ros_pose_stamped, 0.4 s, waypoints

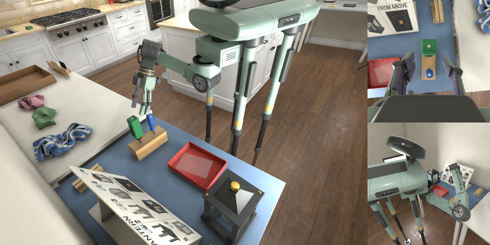R 591 14 1020, 45 13 -88, 28 -96 0, 66. Base. Camera 713 711 1505, -32 -68 -66, -87 48 -7
pose: {position: {x: 0.5908, y: 0.0142, z: 1.0196}, orientation: {x: -0.961, y: -0.139, z: -0.238, w: 0.034}}
gripper: {position: 0.0659}
base: {forward: 0.0000, left: 0.0000, turn_left: 0.000}

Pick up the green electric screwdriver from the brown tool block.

pose: {position: {x: 0.6065, y: 0.0184, z: 0.9897}, orientation: {x: -0.961, y: -0.139, z: -0.238, w: 0.034}}
base: {forward: -0.0002, left: 0.0000, turn_left: 0.000}
